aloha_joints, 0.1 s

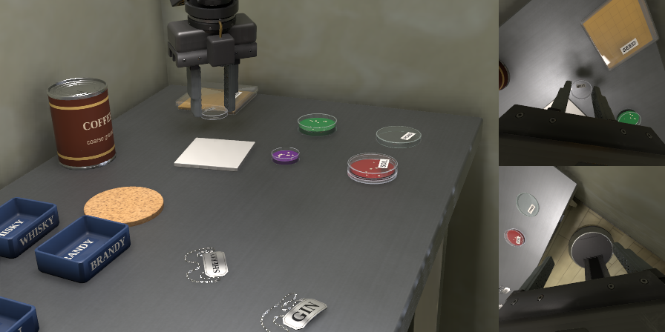R joints 15 -8 -49 99 15 -115 35, 386 27 969, 0 0 -100, 0 -100 0, 110. L joints 66 17 -119 25 -44 16 113, 647 369 860, 14 0 -99, 0 -100 0, 38. Torso joints 945. Camera -269 654 1204, 85 -31 -42, -36 -93 -4
[1.148, 0.293, -2.071, 0.439, -0.766, 0.271, 1.979, 0.35, 0.262, -0.131, -0.847, 1.727, 0.262, -2.009, 0.612, 1.00, 0.945]

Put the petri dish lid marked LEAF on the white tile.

[1.156, 0.348, -2.029, 0.542, -0.770, 0.202, 1.981, 0.32, 0.263, -0.132, -0.850, 1.726, 0.262, -2.009, 0.615, 1.00, 0.945]
